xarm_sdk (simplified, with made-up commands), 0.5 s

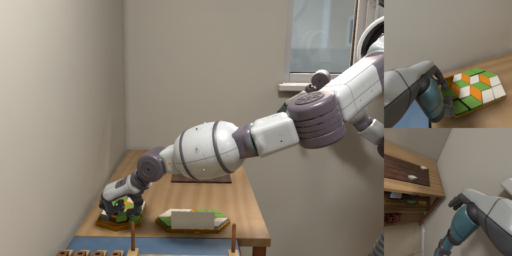R 528 -315 1004, 0 -1 -100, 100 0 0, 119, tips 21 -14 152, 30 130 154, 6 130 155. L 663 750 858, 20 -31 -93, -83 -55 0, 12, tips 24 -35 133, 26 -79 136, 9 -55 79. Base. Camera -196 1636 1384, 55 -81 -20, -83 -56 1
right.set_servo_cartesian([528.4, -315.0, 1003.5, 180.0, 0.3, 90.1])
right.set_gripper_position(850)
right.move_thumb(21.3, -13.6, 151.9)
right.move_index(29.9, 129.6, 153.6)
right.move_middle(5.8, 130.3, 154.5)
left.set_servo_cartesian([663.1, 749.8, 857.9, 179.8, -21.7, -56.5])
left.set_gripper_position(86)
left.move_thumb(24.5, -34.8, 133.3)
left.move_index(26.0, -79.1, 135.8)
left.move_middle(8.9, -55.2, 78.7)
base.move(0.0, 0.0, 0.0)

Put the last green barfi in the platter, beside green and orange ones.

right.set_servo_cartesian([528.0, -314.8, 1003.5, 180.0, 0.3, 90.1])
right.move_thumb(21.2, -13.5, 151.9)
left.set_servo_cartesian([659.8, 749.2, 842.1, 180.0, -21.5, -57.3])
left.set_gripper_position(0)
left.move_thumb(25.1, -42.1, 130.3)
left.move_index(27.1, -71.6, 132.3)
left.move_middle(8.9, -55.2, 78.6)
